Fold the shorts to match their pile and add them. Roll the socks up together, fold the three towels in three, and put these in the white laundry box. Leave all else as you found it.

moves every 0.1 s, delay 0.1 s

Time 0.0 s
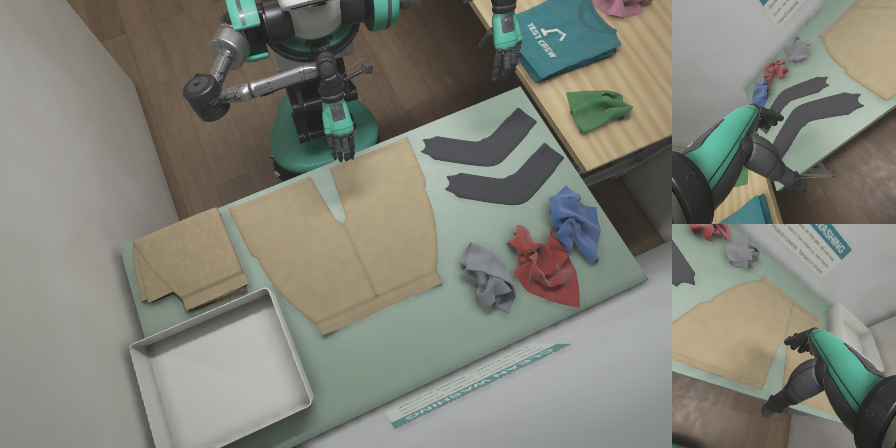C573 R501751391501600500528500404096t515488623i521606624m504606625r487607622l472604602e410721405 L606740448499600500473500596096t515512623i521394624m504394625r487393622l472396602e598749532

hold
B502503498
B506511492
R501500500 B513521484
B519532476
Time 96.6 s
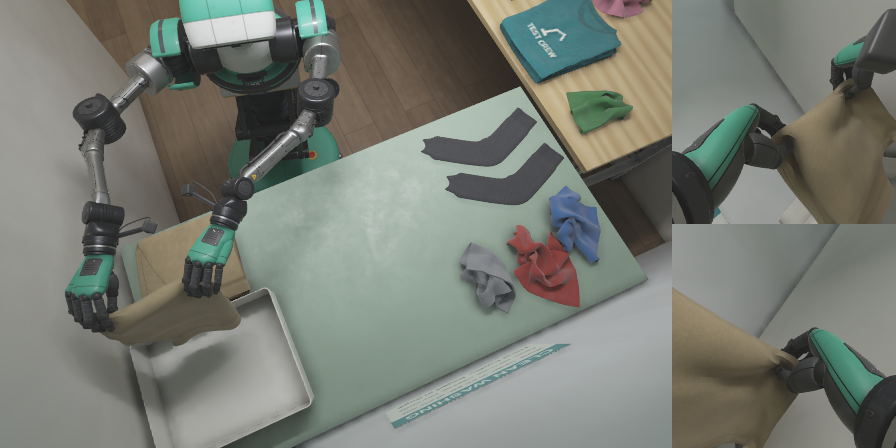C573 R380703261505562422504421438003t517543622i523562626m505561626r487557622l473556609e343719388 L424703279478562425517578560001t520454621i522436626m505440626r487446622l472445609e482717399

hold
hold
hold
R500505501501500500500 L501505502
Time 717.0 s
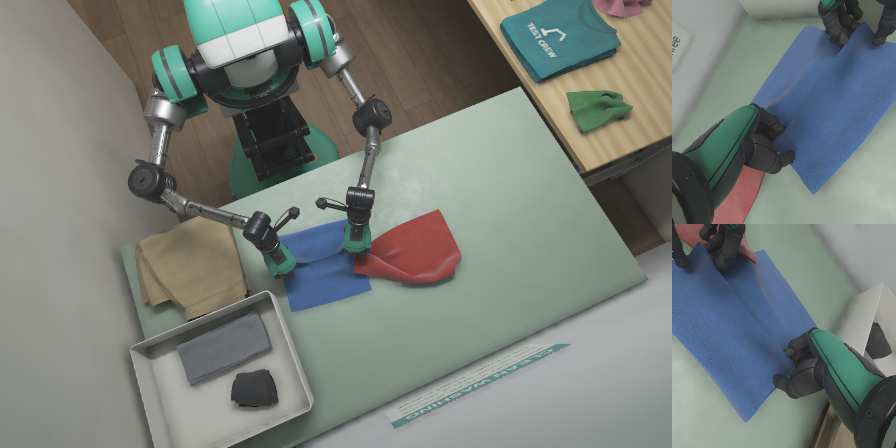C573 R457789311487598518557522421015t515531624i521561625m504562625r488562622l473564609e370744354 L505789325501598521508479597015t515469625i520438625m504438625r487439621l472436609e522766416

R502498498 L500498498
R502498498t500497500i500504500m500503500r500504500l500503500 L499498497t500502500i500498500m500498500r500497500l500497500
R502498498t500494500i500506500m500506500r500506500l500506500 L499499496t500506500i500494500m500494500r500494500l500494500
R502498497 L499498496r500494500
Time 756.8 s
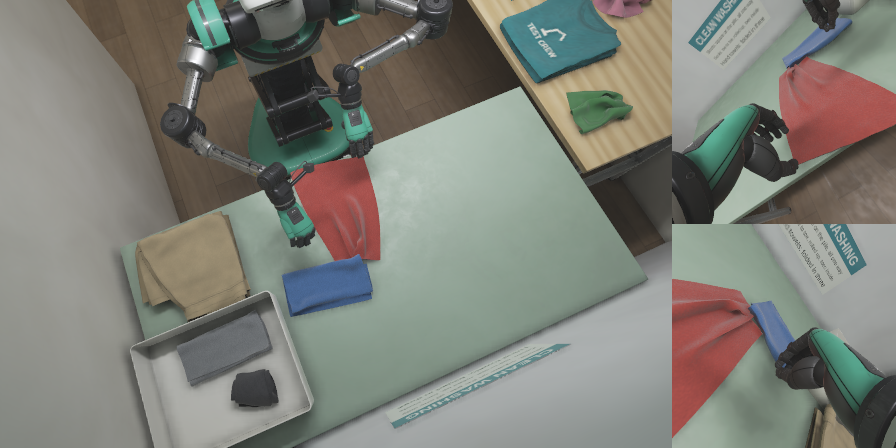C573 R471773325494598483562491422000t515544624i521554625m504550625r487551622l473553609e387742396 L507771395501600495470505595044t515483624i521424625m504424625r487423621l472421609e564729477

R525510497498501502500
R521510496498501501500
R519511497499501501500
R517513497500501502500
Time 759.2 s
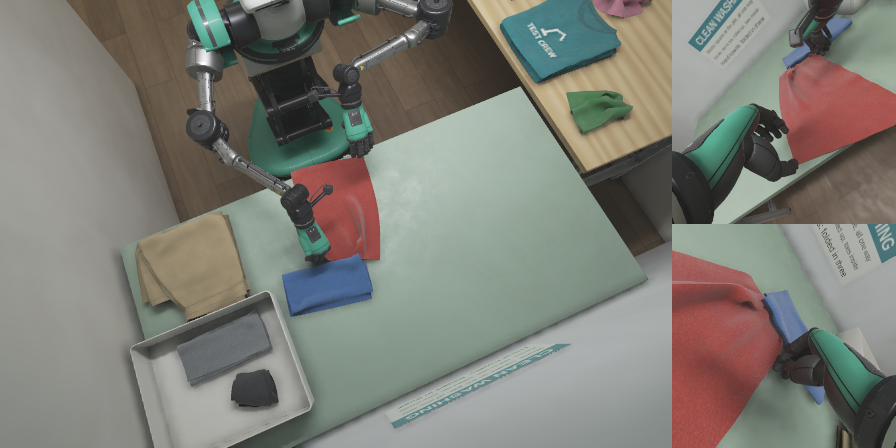C573 R479792318487598484561496421000t515563616i524546623m504543622r487547622l473549609e403747396 L507771395501600495470505595044t515483624i521424625m504424625r487423621l472421609e565729477

R484500496
R485500495
R485499495t501494503i496500500m500504501r500504500l500504500
R485499496t500490505i497502501
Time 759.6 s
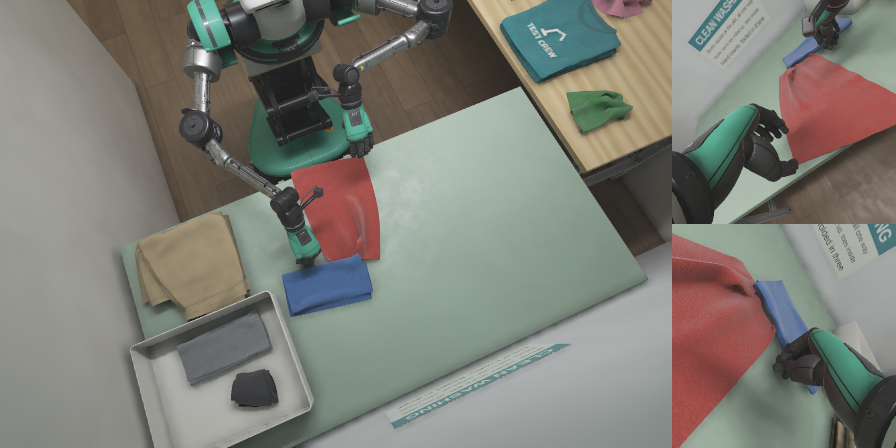C573 R473792316487598484561496421000t515563617i524547623m504543622r487547622l473549609e398747396 L507771395501600495470505595044t515483624i521424625m504424625r487423621l472421609e565729477

R484499496t500488506i498502500m500505502
R485500496t500485507i500502499m499507503
R488499496t499484507i500503499
Ri501503499
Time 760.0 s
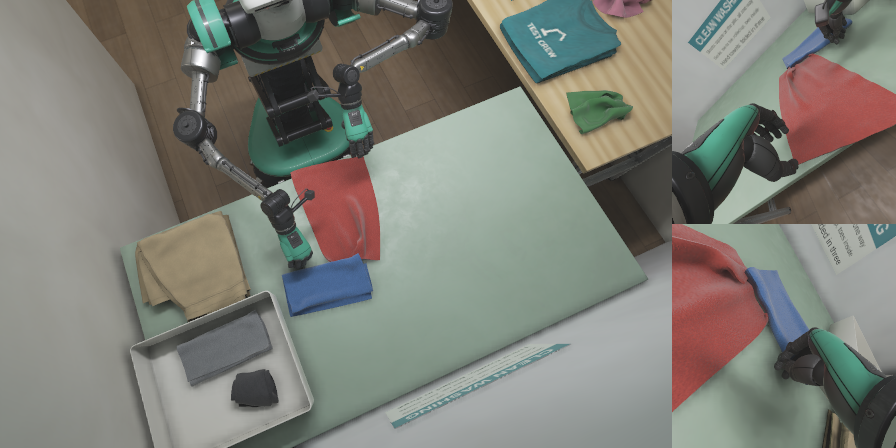C573 R466792314486598484561496421000t514562618i522550623m504543621r487551622l473553609e394747396 L507771395501600495470505595044t515483624i521424625m504424625r487423621l472421609e565729477

Ri501503500m499507503
R500500501t498484506i501503501
Ri501503502
Ri501503502
Rt497484506i502503502m498507503
hold
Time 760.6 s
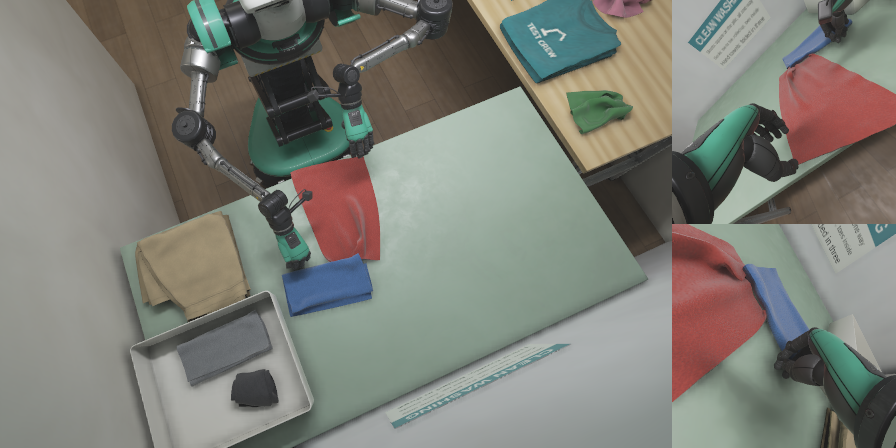C573 R466792313487598484561496421000t514561618i523550622m504544621r487551622l473553609e393747396 L507771395501600495470505595044t515483624i521424625m504424625r487423621l472421609e565729477

Rt496485505
R499500500
Rm499505502
hold
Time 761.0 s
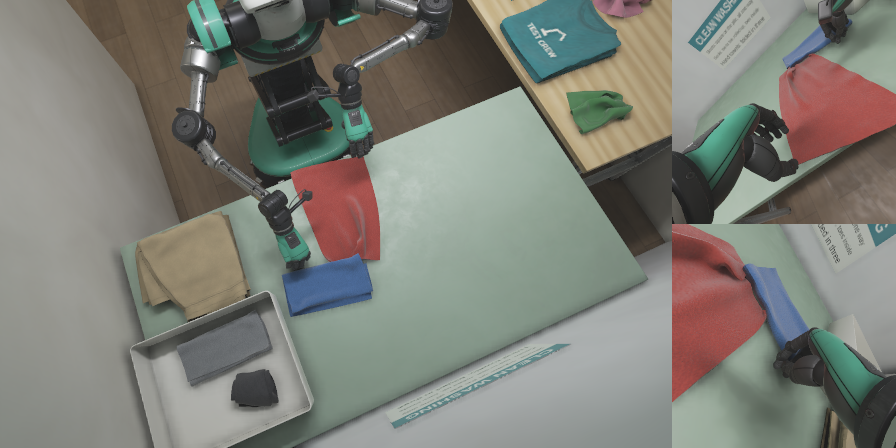C573 R466792313487598484561496421000t514558619i525551623m503546622r487551622l473553609e393748396 L507771395501600495470505595044t515483624i521424625m504424625r487423621l472421609e565729477

hold
R501492501
R502485501i501502502
R504484502i502502502
R506489503t496488504
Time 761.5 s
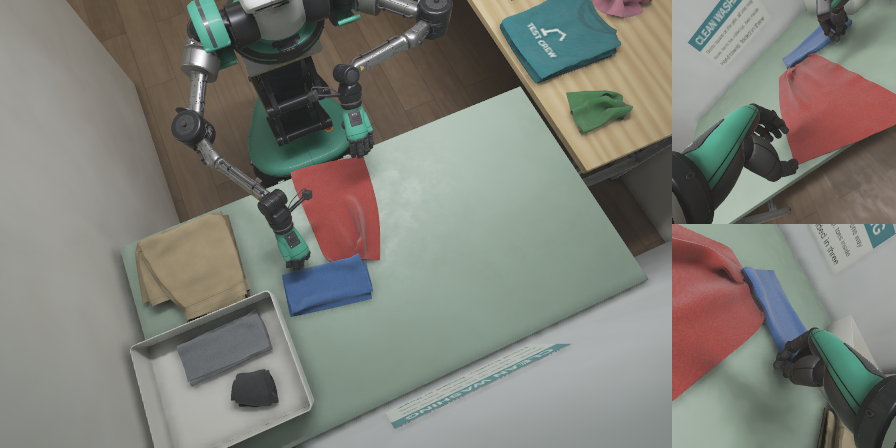C573 R466789313487598484561496421000t514558619i525551624m503546621r487551622l473553609e393747396 L507771395501600495470505595044t515483624i521424625m504424625r487423621l472421609e565729477

R513493504
R521496506e514495498
R530498510e521495498
R535499511e525496500
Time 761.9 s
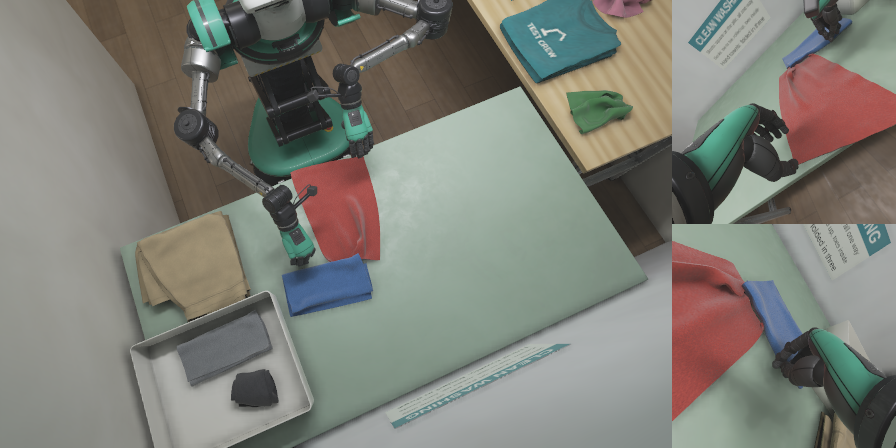C573 R471786315487598485561496421000t514557619i526552625m503546621r487551622l473553609e396745396 L506771395501600495470505595044t515483624i521424625m504424625r487423621l472421609e565729477

R533499510m500505502
R526500509500500500500
R517502506
R510506503
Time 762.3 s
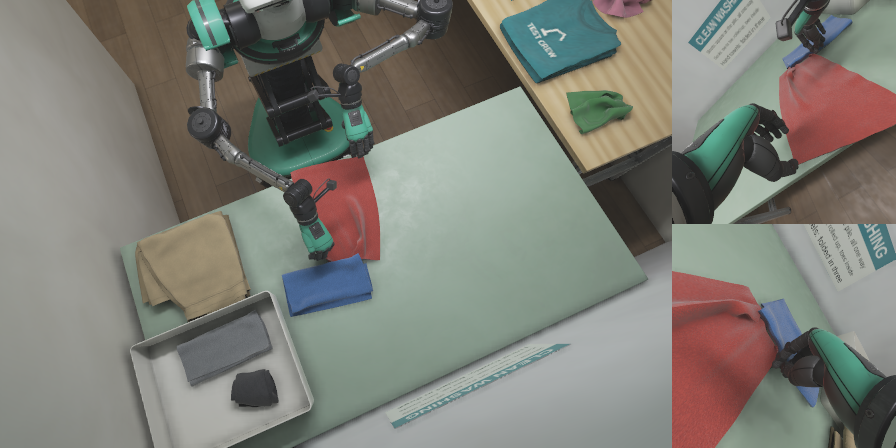C573 R484786319486598485561496421000t515556619i526552625m504546621r487551622l473553609e406744396 L507771396501600495470505595044t515483624i521424625m504424625r487423621l472421609e565729477

R505512502
R504514502
R502513502
R501510501t494489503
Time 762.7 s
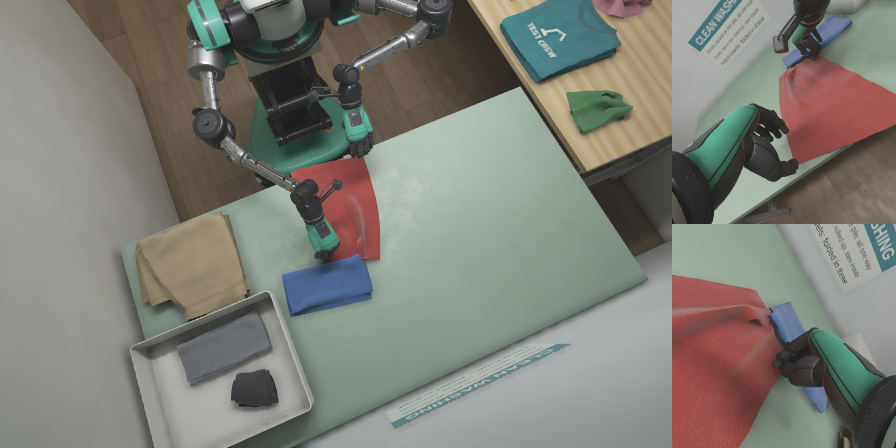C573 R487790321486598485561496421000t515556619i526552625m504546621r487551622l473553609e408746396 L507771395501600495470505595044t515483624i521424625m504424625r487423621l472421609e564729477

R498505500
R495502499t497502499i499496498m500499501r500496500l499496500
R490502497t499513493i497490495m500496500
R487502496t501519489i496488494m500495499
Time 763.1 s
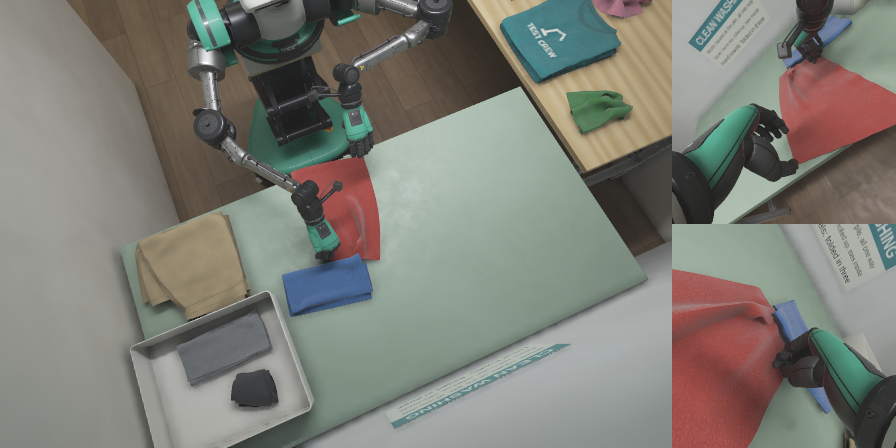C573 R487792321487598485561496421000t515556619i526551625m504546621r487551622l473552610e408747396 L507771396501600495470505595044t515483624i521424625m504424625r487423621l472421609e564729477

R484501496m501495498r500499499
R483500496t502510494i497495498
R483499496t502505497
R484499496
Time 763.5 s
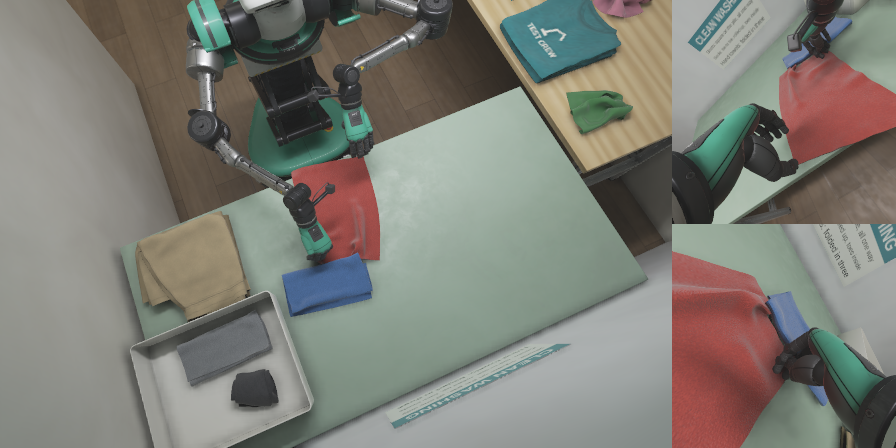C573 R481793319487598485561496421000t515569612i524543621m504542621r487547621l472549609e403747396 L507771395501600495470505595044t515483624i521424625m504424625r487423621l472421609e565729477

R485500496t502505497
R486500496t503505497i497495497
R486500496
R486500497i496495498m501497500
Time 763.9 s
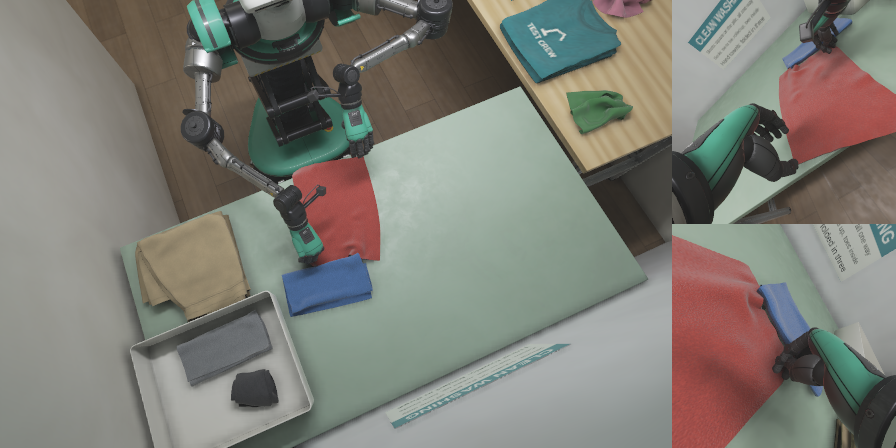C573 R474793317487598485561496421000t515569613i524543621m504542621r487547621l472549609e398748396 L507771395501600495470505595044t515483624i521424625m504424625r487423621l472421609e565729477

R487500497e489497500
R487499497i497494497m500497499
R486500497i498490495
R487500497i498491495
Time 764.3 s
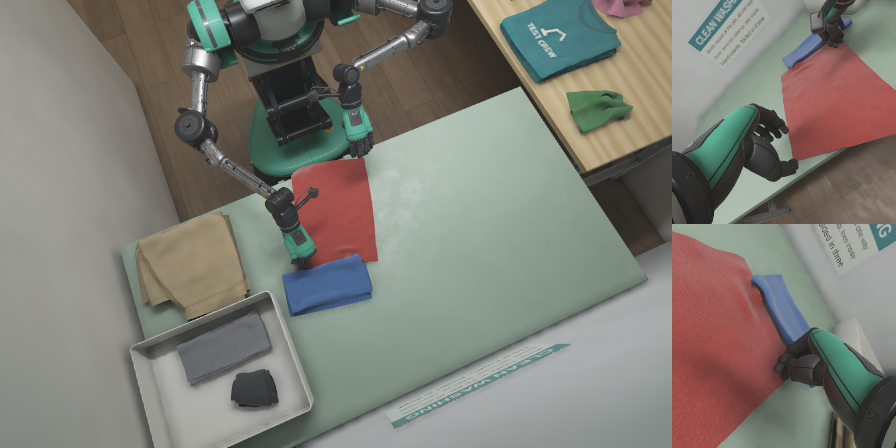C573 R469793316487598485561496421000t515569613i522546622m505541622r487547621l472549609e394747396 L507771396501600495470505595044t515483624i521424625m504424625r487423621l472421609e565729477

R492500498
hold
hold
hold
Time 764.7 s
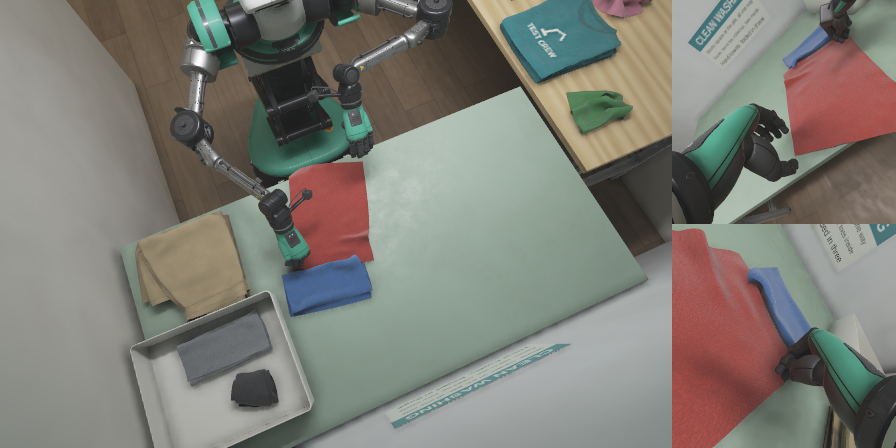C573 R465793315487598485561496421000t511569612i519544621m504541621r487547621l472549609e392747396 L507771395501600495470505595044t515483624i521424625m504424625r487423621l472421609e565729477

hold
hold
Rt507505498
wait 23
R499493501
R499487501
R499483502
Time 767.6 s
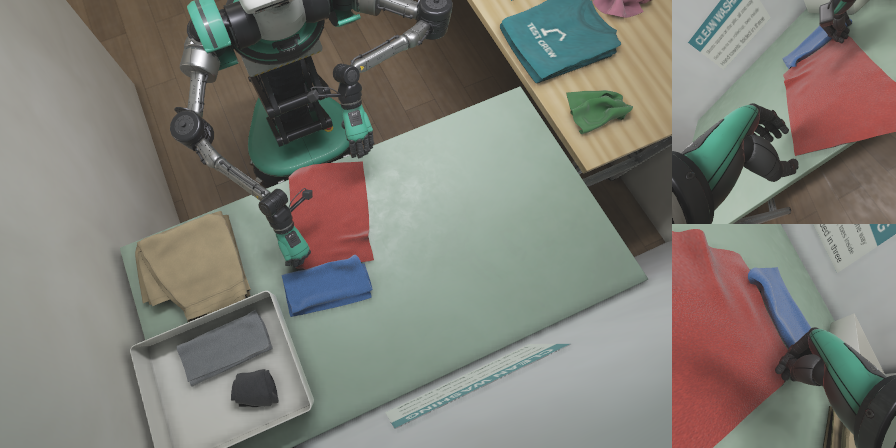C573 R466792315486598485561496421000t511569612i519545621m504541621r487547621l472549609e391747396 L507771395501600495470505595044t515483624i521424625m504424625r487423621l472421609e565729477

R498484503t507504498l500501500
R496484509501501498500t505492504i501500499m500505501r499507501l499506501
R495484516501501496500t502472510i501517503m499522504r499518502l498519501
R492483525502501495500t501452513i502529503m497532505r500526501l500526500
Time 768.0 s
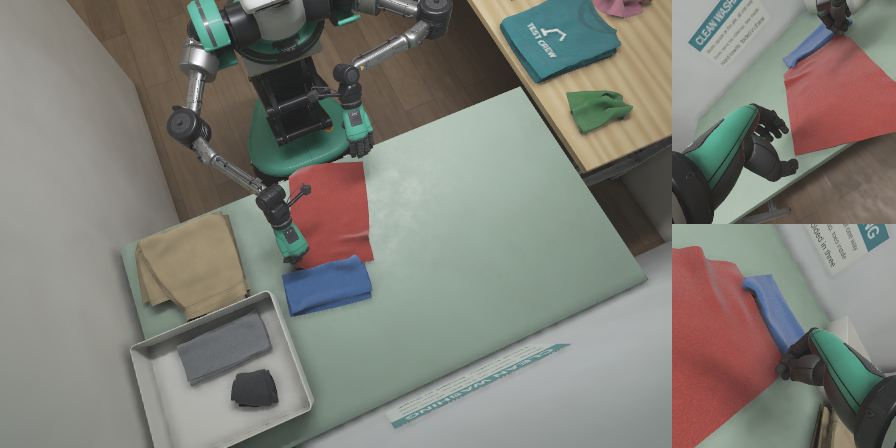C573 R465786316488598485560496420000t511569612i519545621m504541621r487549621l472550610e389745396 L507771395501600495470505595044t515483624i521424625m504424625r487423621l472421609e565729477

R489484534502501494500t497453514i502527503m497534506r500517500l501519499
R488485541502501494500t497453516i503526504r501508499e463495510
R487488545502502495500t495453517i504526506m497533510r501506499l501506499
R488490545502502495500i504525506m498525507
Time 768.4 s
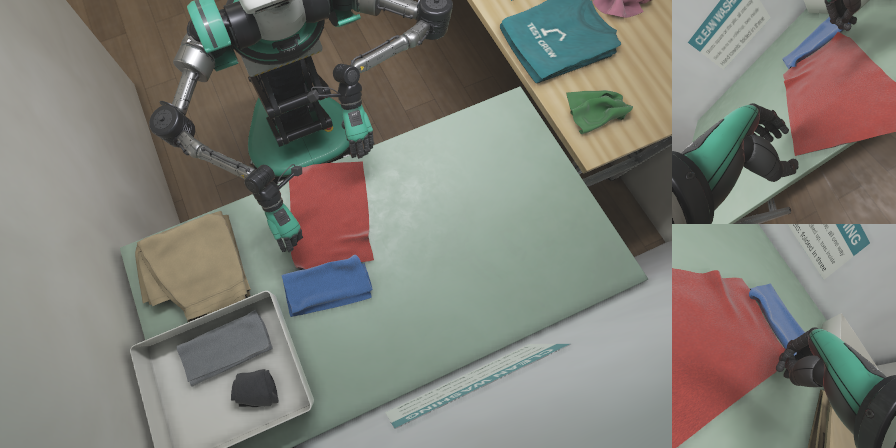C573 R461779329495599486559492419000t514567610i521547617m504550618r487572622l472575610e376744399 L507771395501600495470505595044t515483624i521424625m504424625r487423621l472421609e565729477

R489494543503501495500t501488503i500501501m501497501r500494500l500493500
R491497539502499496500t503494500i499501500m500498500r500497500l500496500
R493500536501498497500t503491500i498507501m501505500r500503500l500503500
R494501535500497497500t502491499m501508500
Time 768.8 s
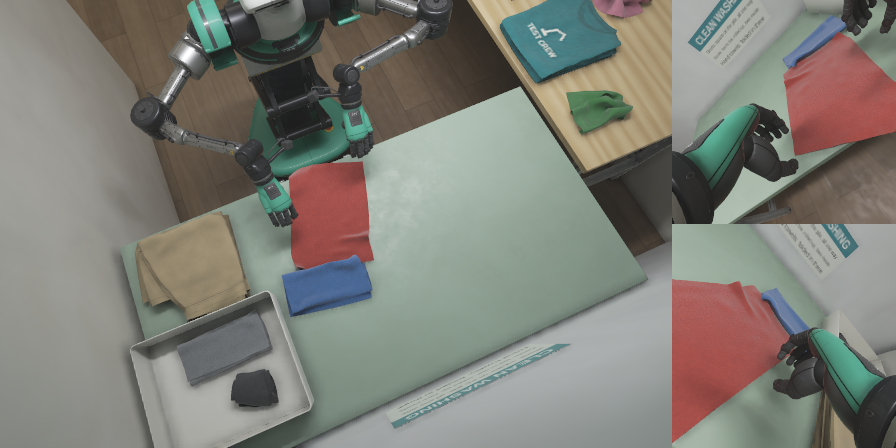C573 R457776344501599488556489418030t511525626i524570623m502571625r487572622l472574609e363744405 L507771395501600495470505595044t515483624i521424625m504424625r487423621l472421609e565729477

R495501535499497497500i499505501
R495501534499497497500t501498499
R496501534500496498500i499500501
R497501534500496498500t501500500
